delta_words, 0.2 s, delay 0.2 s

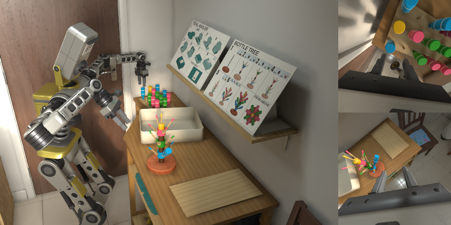R -179 673 1144, 61 79 -7, -12 1 -99, 43. L -191 900 2117, 2 100 -1, 64 -2 -77, 46. Base. Camera 1047, 1 47 88, 100 -1 0

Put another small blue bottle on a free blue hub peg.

R right 0 tipaway 0 L down 11 away 26 tipaway 1 ccw 4 tipleft 1 B500500500
